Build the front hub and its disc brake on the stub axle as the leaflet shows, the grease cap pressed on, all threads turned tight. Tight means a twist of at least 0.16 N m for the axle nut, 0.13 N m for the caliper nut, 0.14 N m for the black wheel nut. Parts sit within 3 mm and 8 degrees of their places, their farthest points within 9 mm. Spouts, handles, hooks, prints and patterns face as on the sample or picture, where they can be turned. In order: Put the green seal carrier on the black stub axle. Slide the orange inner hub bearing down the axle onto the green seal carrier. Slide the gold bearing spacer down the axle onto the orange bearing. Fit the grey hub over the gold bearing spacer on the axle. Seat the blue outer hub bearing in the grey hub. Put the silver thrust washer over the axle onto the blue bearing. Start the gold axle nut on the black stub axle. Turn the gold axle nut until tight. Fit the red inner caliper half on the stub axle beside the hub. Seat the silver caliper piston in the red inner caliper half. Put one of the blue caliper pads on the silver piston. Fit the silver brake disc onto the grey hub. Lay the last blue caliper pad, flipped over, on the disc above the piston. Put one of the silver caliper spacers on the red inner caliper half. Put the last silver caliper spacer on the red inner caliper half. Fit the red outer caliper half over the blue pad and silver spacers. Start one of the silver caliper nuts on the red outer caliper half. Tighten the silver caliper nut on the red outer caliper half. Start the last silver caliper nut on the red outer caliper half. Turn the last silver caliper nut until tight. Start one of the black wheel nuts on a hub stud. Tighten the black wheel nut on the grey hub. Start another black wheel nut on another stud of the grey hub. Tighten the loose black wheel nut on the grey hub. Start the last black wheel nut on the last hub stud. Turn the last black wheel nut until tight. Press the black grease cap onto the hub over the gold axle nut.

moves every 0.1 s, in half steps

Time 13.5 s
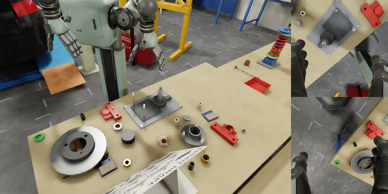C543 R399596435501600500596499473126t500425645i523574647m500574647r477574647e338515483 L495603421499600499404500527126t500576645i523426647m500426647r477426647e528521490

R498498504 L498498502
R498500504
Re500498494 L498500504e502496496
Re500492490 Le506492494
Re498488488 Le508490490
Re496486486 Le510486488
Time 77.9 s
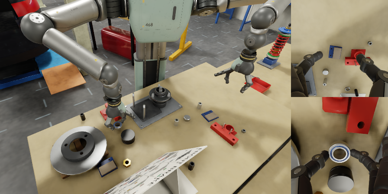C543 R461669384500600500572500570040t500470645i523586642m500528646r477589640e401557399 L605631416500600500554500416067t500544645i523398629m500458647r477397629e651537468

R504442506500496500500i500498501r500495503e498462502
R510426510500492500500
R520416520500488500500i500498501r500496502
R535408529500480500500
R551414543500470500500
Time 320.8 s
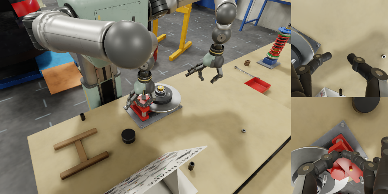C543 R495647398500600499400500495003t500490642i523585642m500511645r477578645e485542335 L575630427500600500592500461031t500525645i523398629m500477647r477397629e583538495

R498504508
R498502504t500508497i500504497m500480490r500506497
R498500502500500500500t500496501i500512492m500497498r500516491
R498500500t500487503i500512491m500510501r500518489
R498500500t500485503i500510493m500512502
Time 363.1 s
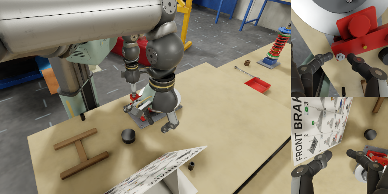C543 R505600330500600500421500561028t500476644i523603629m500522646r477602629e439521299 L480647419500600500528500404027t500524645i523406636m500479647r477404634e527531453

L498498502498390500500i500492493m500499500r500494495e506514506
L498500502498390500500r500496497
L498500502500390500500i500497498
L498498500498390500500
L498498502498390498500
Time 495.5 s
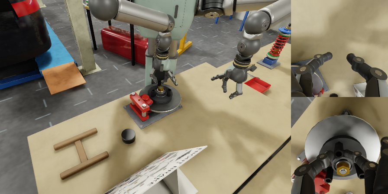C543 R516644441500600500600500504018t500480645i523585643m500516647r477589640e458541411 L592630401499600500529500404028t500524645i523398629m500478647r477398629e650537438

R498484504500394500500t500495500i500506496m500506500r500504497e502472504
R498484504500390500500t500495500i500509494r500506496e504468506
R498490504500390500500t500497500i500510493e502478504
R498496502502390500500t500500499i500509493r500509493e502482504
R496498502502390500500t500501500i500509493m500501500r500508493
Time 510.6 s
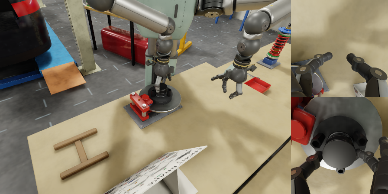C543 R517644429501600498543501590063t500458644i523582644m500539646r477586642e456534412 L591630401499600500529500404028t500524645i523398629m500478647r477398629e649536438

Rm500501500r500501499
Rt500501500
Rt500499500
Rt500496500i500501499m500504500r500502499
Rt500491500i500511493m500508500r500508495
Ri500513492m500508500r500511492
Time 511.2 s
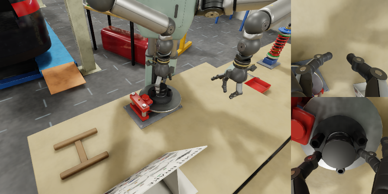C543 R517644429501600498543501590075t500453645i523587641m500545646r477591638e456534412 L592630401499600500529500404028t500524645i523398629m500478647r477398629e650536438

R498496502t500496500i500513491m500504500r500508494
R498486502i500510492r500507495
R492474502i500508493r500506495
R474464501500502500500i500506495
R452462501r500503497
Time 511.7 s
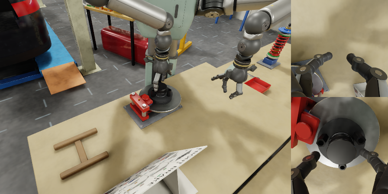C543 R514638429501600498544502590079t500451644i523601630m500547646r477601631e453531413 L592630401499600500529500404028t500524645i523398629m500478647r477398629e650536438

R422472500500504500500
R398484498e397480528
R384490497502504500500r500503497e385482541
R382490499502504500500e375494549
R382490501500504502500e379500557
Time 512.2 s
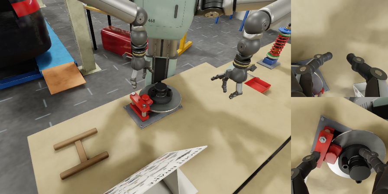C543 R485634428501600499547501589079t500451645i523602629m500547646r477600632e424526423 L591630401499600500528500404028t500524645i523398629m500478647r477398629e650536438

R382492499500504502500e384500571
R384492499502506502500e388502583
R384492499502506500500e392512595
R382490499500504500500e400516604
R382490499500504502500e413520606
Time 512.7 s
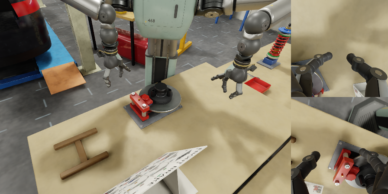C543 R453632427501600499550500587079t500451645i523602629m500547646r477600632e393528447 L591630401499600500529500404028t500524645i523398629m500478647r477398629e650536438

R384492499500506502500e427526606
R386492497e440530603
R398492496500504502500
R414492498502504502500
R438494499
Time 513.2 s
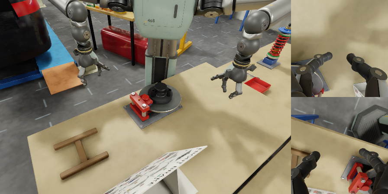C543 R426630426501600500554500584079t500451645i523602629m500547646r477600632e377536474 L591630401499600500529500404028t500524645i523398629m500478647r477398629e650536438

R464496499500502502500
R484498500
hold
R500498502
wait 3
R502498502
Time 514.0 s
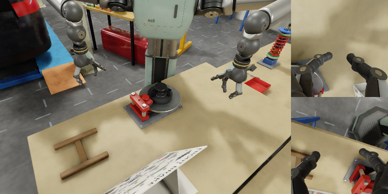C543 R422630426500600500554500584079t500451645i523602629m500547646r477600632e376538478 L591630401499600500529500404028t500524645i523398629m500478647r477398629e650536438

R504498500
hold
hold
hold
hold
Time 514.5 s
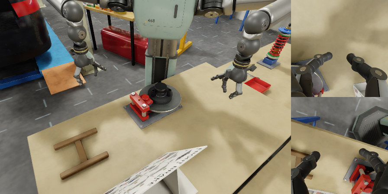C543 R423630425500600500554500584079t500451645i523602629m500547646r477600632e376538477 L591630401499600500529500404028t500524645i523398629m500478647r477398629e650536438

hold
hold
hold
hold
hold
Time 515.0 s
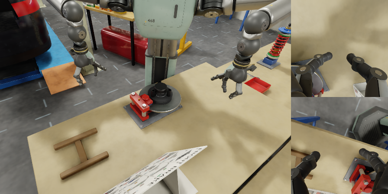C543 R423630425500600500554500584079t500451645i523602629m500547646r477600632e376538477 L591630401499600500529500404028t500524645i523398629m500478647r477398629e650536438

done
